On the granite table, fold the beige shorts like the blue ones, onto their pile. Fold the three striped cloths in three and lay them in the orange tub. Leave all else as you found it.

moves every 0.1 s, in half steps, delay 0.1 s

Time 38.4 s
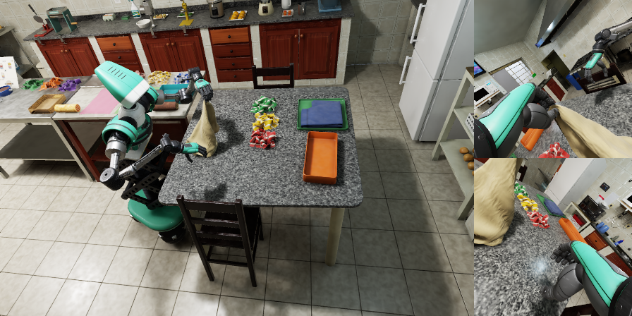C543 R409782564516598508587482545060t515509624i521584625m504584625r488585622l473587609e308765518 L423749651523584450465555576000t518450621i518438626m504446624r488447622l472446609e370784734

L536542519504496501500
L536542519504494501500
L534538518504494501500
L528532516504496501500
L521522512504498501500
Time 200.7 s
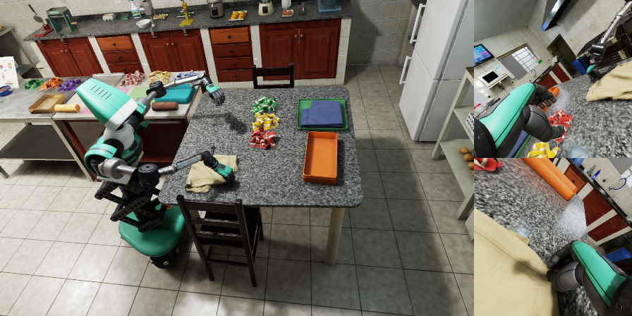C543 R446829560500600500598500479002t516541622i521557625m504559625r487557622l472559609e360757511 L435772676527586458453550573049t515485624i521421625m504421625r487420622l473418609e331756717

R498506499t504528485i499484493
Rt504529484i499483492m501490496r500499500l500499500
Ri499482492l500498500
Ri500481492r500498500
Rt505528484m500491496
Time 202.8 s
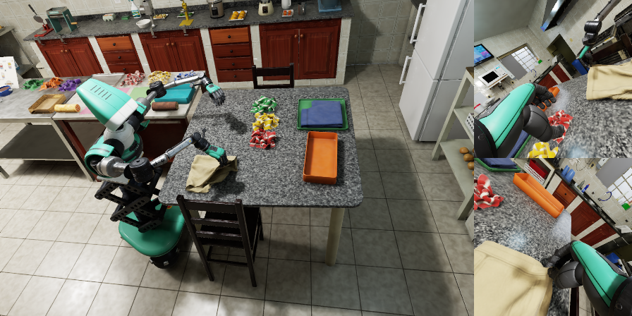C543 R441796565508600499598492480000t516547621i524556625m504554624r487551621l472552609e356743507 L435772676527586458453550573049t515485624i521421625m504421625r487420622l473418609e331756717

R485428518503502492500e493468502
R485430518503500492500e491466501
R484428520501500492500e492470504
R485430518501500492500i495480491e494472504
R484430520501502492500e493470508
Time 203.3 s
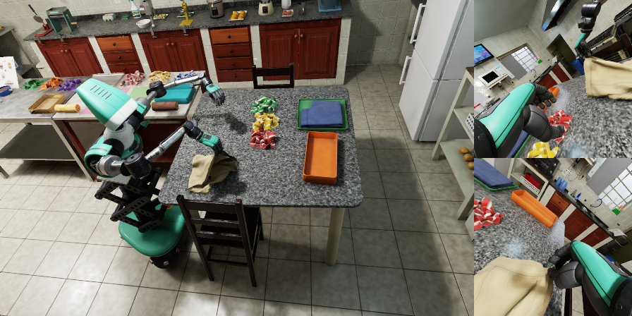C543 R438777569515599500597485479000t516547621i524556625m504554624r487551621l472552609e354735506 L435772676527586458453550573049t515485624i521421625m504421625r487420622l473418609e331755717

R484432520503502492500m501491496e491468507
R484428520501500492500i493482492m501490496
R484428520501500492500
R483430519501502492500t504528484r500499500
R484430520503502492500l500499500
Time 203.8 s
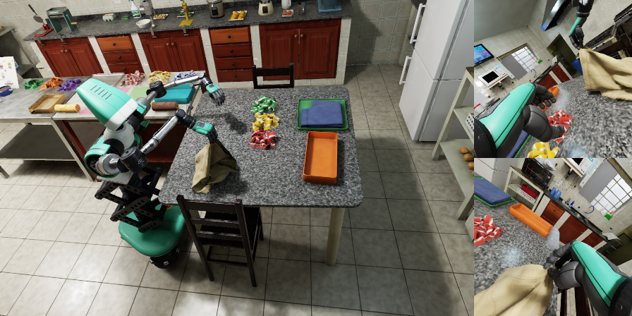C543 R434759575522597501595478478000t516547621i529554625m504554624r487550621l472552609e352727508 L435772676527586458453550573049t515485624i521421625m504421625r487420622l473418609e331756717

R485428518503502492500
R485430518501502492500e490470516
R485428518501502492500e488466517
R486428516501502490500t504528483
R486426516501502490500
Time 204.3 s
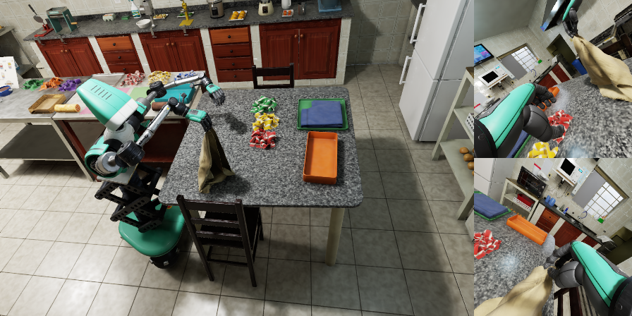C543 R431741579529596502593472475000t516547621i529554625m504554625r487550621l472551609e350720512 L435772676527586458453550573049t515485624i521421625m504421625r487420622l473418609e331756717

R486428516501504490500
R486428516501504490500
R486428516501504490500e486470522
R486428516501502490500e485468524
R486428516500502489500
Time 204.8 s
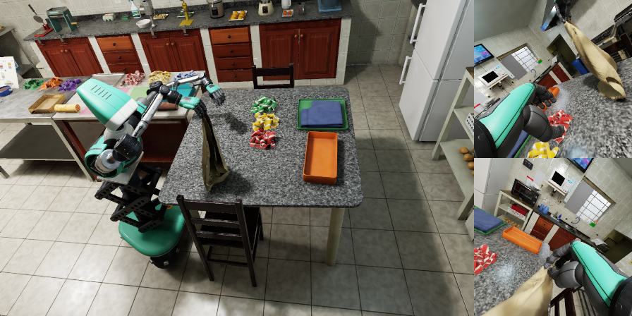C543 R427723583538592502589464472000t516548621i529554625m504554625r487550621l472551609e347713517 L435772676527586458453550573049t515485624i521421625m504421625r487420622l473418609e331756717

R486426516500504489500
R486428516501504490500
R486428516501504490500
R486430514501502492500
R490440511501502492500e485478524
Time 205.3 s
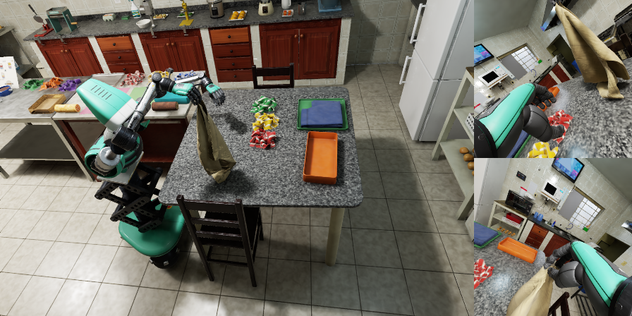C543 R424704588546589502585457469000t516548621i529554625m504554625r487550621l472551609e344707524 L435772676527586458453550573049t515485624i521421625m504421625r487420622l473418609e331756717

R491456507500502494500e485482518
R494478504
R497492501
hold
hold
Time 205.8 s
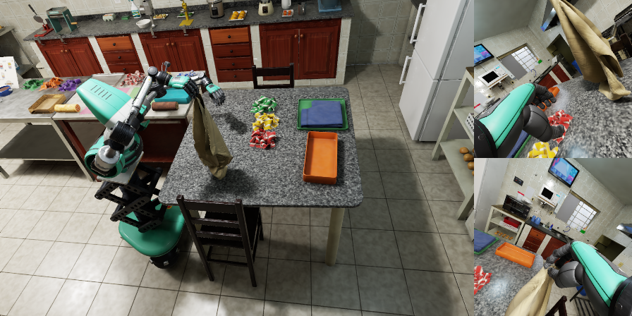C543 R423697589549587501583454469000t516548621i529554625m504554625r487550621l472551609e342703528 L435772676527586458453550573049t515485624i521421625m504421625r487420622l473418609e331756717

hold
hold
hold
hold
hold
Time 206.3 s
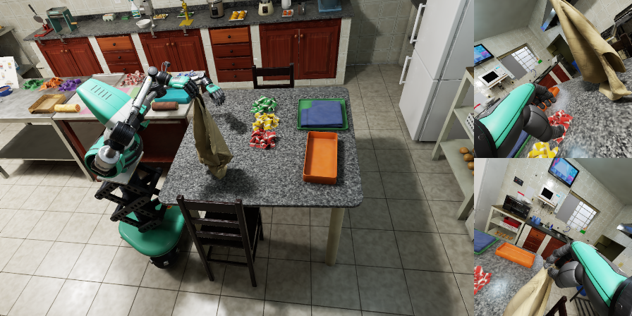C543 R423697589549587501583454469000t516548621i529554625m504554625r487550621l472551609e342703528 L435772676527586458453550573049t515485624i521421625m504421625r487420622l473418609e331756717

hold
hold
hold
hold
hold
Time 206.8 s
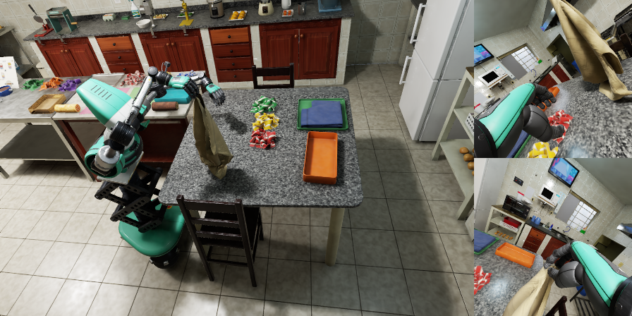C543 R423697589549587501583454469000t516548621i529554625m504554625r487550621l472551609e342703528 L435772676527586458453550573049t515485624i521421625m504421625r487420622l473418609e331756717

hold
hold
hold
hold
hold
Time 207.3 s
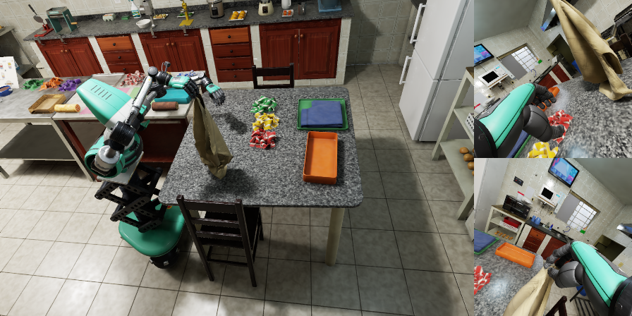C543 R423697589549587501583454469000t516548621i529554625m504554625r487550621l472551609e342703528 L435772676527586458453550573049t515485624i521421625m504421625r487420622l473418609e331756717

hold
hold
hold
hold
hold
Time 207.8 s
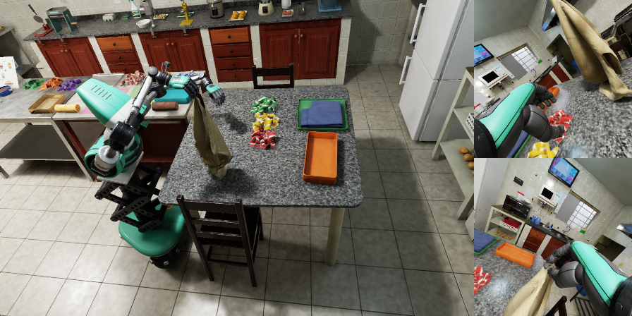C543 R423697589549587501583454469000t516548621i529554625m504554625r487550621l472551609e342703528 L435772676527586458453550573049t515485624i521421625m504421625r487420622l473418609e331756717

hold
hold
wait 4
L500498500
R500500500 L498492499
Re498492495 L498486499e501488498
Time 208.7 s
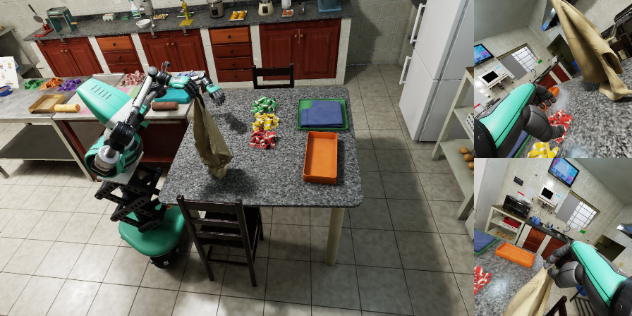C543 R423697589549587501583454469000t516548621i529554625m504554625r487550621l472551609e342703528 L435772676527586458453550573049t515485624i521421625m504421625r487420622l473418609e331756717

Re496486492 L498482499e501482498
Re497480490 L498478499e501478498
Re497482490 L496478499e501480498
Re495478490 L498472499e501476498
R500502500e495478490 L500468500e501472496
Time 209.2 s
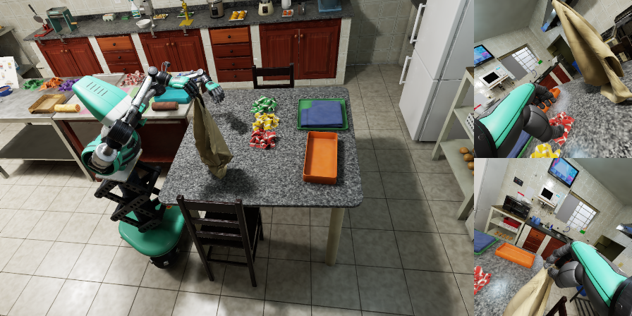C543 R423697589549587501583454469000t516548621i529554625m504554625r487550621l472551609e341700527 L435767675527586458454550573049t515485624i521421625m504421625r487420622l473418609e331752717

Re495474490 L499464502e501468496
Re496472488 L498462499e501466496
Re495468490 L498460499e501464496
Re495466490 L498458499e502464494
Re495466490 L500456500e502464494
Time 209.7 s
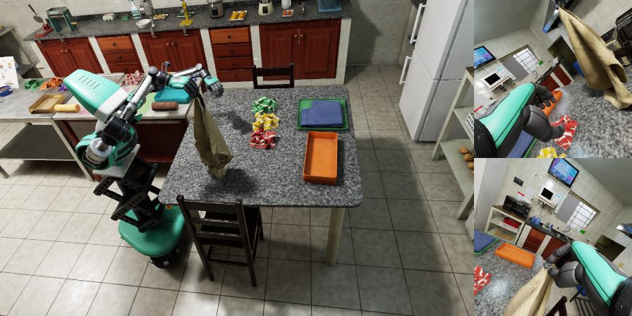C543 R423697589549587501583454469000t516548621i529554625m504554625r487550621l472551609e340693524 L435757676527586458453550573049t515485624i521421625m504421625r487420622l473418609e331743716

Re495466490 L500456500e502462494
Re494466492 L500454500e502462494
Re494466492 L500454500e502464494
R498498499e496466494 L500454500e503464492
Re496466494 L498454499e503464492
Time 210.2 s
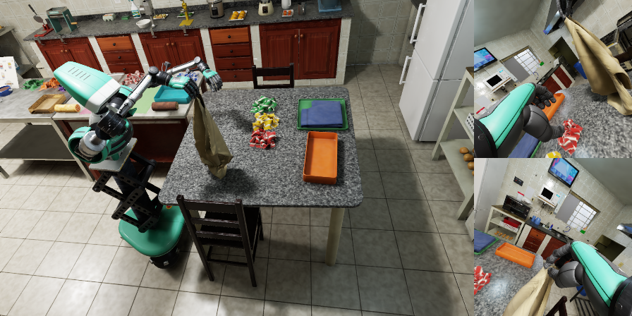C543 R423697589549587502583454469000t516548621i529554625m504554625r487550621l472551609e339684522 L435745676527586458454550573049t515485624i521421625m504421625r487420622l473418609e332734714

Re498468495 L500454500e503466492
Re498468495 L500456500e505466493
Re498468495 L500458500e505468493
R498498499e499468496 L500460500e503468492
R498496499e499468497 L500462500e503468492
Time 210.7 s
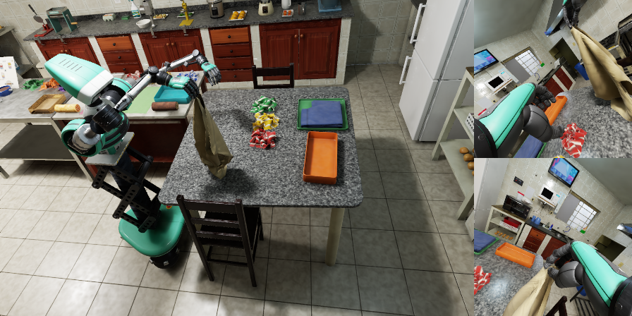C543 R423697589549587502583454469000t516548621i529554625m504554625r487550621l472551609e338676521 L435733676527586458454550573049t515485624i521421625m504421625r487420622l473418609e333725713

Re499470497 L498464499e503470492
Re501474498 L498470499e503478492
R500496500501500498500e501478498 L500472500e505482493
Re500482500 L500476500e505486493
Re500486500 L500480500e505490493
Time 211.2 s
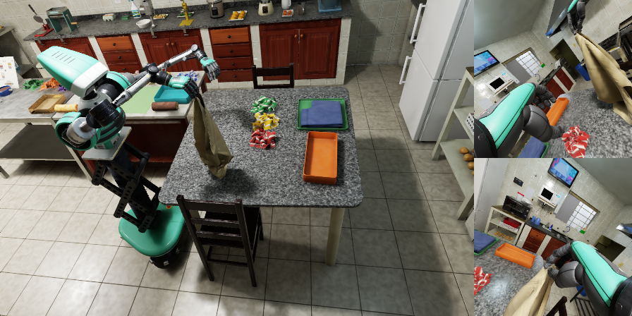C543 R423697589549587502583454469000t516548621i529553625m504554625r487550621l472551609e338668520 L435725676527586458454550573049t515485624i521421625m504421625r487420622l473418609e334718711

L500482500e505496493
L500486500e505500493
R498496499 Le506504494
hold
hold
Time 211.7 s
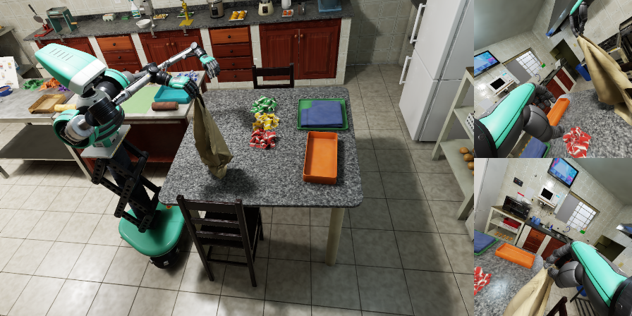C543 R423697589549587502583454469000t516548621i529553625m504554625r487550621l472551609e338666520 L435722676527587458454550573049t515485624i521421625m504421625r487420622l473418609e335717709

hold
hold
hold
R498490499502504501500 L495500496498498506500
R496482499504510501500 L492506493496494511500t500501500m500499500
R496474499508516503500 L488512487492490516500
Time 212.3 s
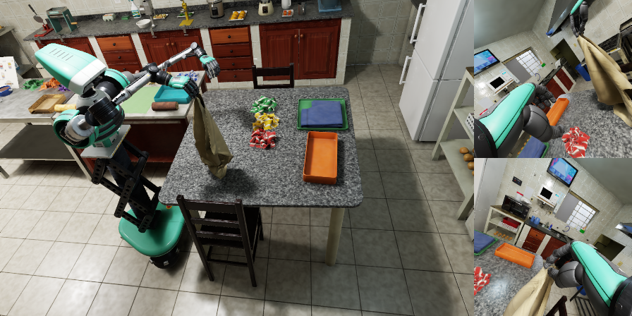C543 R423696589549587502583455467000t516548621i529554625m504554625r487550621l472551609e338666521 L435723675525587457452550572049t515485624i521421625m504421625r487420622l473418609e335718709

R497470497509518503500 L485516484491488520500i500499500r500499500
R498466495509520503500 L485516482489486524500
R498468495509522503500 L486518480489486524500m500499500l500499500
R498468495510522501500 L484518479489486524500
R497470497510522501500 L482518479491486524500t500501500
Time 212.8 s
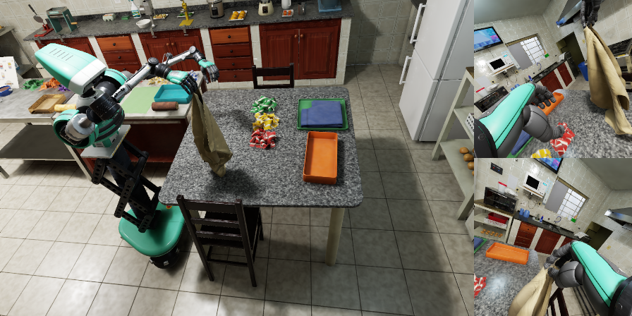C543 R423689588546589501577461449000t516548621i529553625m504554625r487550621l472551609e339664525 L431728671514587452435544562051t515486624i521420625m504420625r487420622l473418609e331718712

R498472495509520503500 L482518479491488524500
R497474497509520503500 L482520479489488524500i500499500r500499500
R498476495509522503500 L482522479489486524500
R498478495509522503500e496490528 L481522476489486524500l500499500
R498478493509520503500 L481520476489486524500
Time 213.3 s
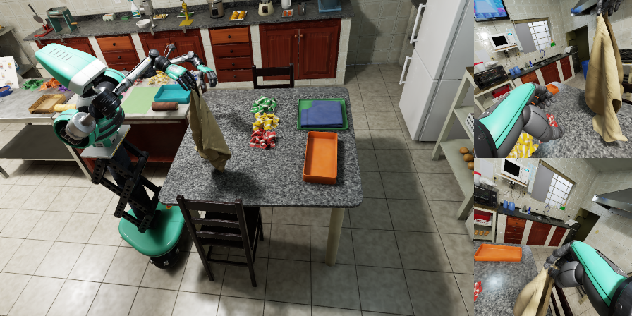C543 R423683587544590500566468432000t516548621i529553625m504554625r487550621l472551609e339662532 L426733665501584446419533549052t515487624i522420625m504420625r487419622l473417609e326717714

R498480493510520501500 L481522476489486524500t500501500m500499500
R498484495509522503500 L481520476491486524500
R498486493509522503500 L480524474489486524500i499499500r500499500
R498490495511522500500t504527484 L479522476484488520500
R496492492510524497500 L477526475481488517500t500501500i500499500m500499500l500499500
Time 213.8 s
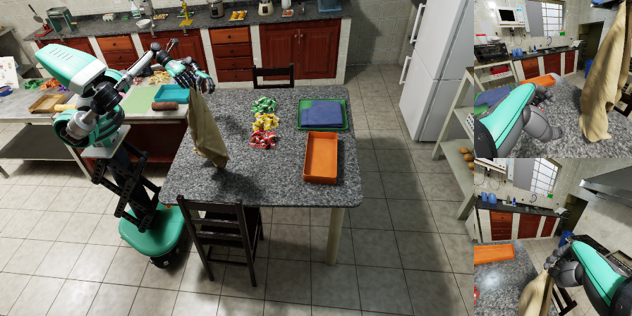C543 R422679585541591500553476419000t516549621i529553625m504554625r487550621l472551609e339661539 L420739658491577437408518535054t515487624i521419625m504419625r487418622l473416609e322715716

R496492494510526495500 L477526475478488513500
R496492492510526495500 L475526474475488510500t500501500i500499500r500499500
R496494492508526494500m501489495 L476526472473488510500
R496494492508526494500 L477526470475488510500t500501500m500499500l500499500
R498494493509526493500 L475528470475488510500
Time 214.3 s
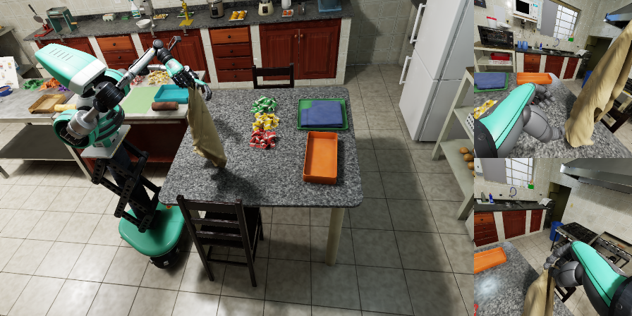C543 R422678583545589499532482407000t516550621i529553625m505555625r487550621l472551609e339662544 L414745651491561422403514522055t515488625i521418625m504418625r487417621l473415609e316713719

R496494492511526493500 L475528470475488510500t500501500i500499500r500499500
R496494492511526493500 L473530467475488510500
R496494492510526495500 L473528467476490508500t500501500i500499500m500499500e487514502
R496496492510526495500 L472530467475488510500e479540499
R496496492511526493500 L472532467475488510500t500501500i500499500r500499500l500499500e472558496
